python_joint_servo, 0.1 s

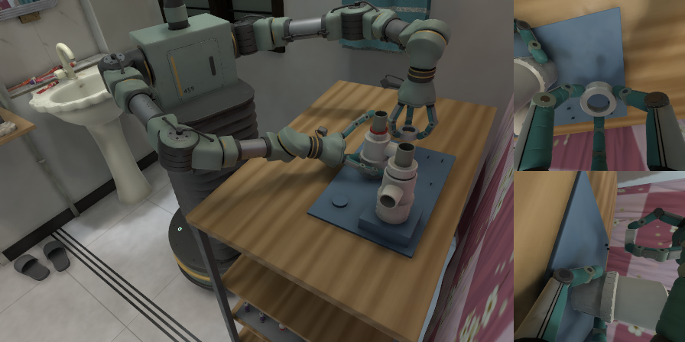R joints 78 1 -101 79 11 -19 116, 571 275 843, 42 86 -30, 60 -1 80, 111, tips 0 -3 142, 96 55 128, -66 38 148. L joints 100 43 -98 62 -120 112 112, 604 384 890, 0 0 -100, -65 76 0, 48, tips 0 30 146, 28 -17 147, -28 -17 146. Torso joints 243. Base. Camera 1053 -327 1399, -69 36 -63, 53 84 -10
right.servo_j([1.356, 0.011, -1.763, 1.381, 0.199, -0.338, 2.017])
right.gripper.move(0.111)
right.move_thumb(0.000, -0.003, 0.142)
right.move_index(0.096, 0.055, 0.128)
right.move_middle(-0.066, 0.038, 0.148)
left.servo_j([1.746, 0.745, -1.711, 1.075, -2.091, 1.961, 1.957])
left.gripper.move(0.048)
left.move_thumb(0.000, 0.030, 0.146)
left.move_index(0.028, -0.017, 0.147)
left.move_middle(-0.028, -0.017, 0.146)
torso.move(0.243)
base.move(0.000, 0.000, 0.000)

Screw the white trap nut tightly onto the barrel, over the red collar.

right.gripper.move(0.096)
right.move_thumb(0.000, 0.003, 0.139)
right.move_index(0.097, 0.056, 0.127)
right.move_middle(-0.051, 0.029, 0.151)
left.servo_j([1.883, 0.688, -1.765, 1.021, -2.095, 2.100, 1.880])
left.gripper.move(0.033)
left.move_thumb(0.000, 0.006, 0.136)
left.move_index(-0.003, 0.002, 0.129)
left.move_middle(0.002, 0.002, 0.130)
